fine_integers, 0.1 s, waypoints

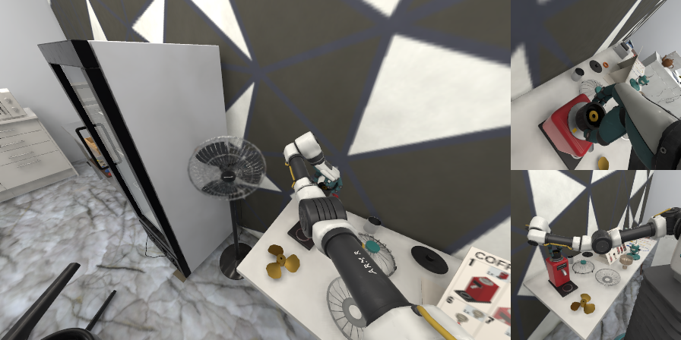R 556 -450 250, 0 0 -100, -60 -80 0, 53, tips 14 11 124, 24 79 125, 6 79 125, -10 43 56, -22 42 51. Base. Camera 84 -25 725, 80 -20 -57, -24 -97 0
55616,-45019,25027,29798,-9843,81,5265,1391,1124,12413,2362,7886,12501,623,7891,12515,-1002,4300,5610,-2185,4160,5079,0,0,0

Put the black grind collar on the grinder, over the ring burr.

55663,-45058,24955,29831,-9743,50,5660,1387,897,12416,2355,8194,12504,621,8199,12518,-1019,4285,5588,-2146,4161,5073,31,15,0
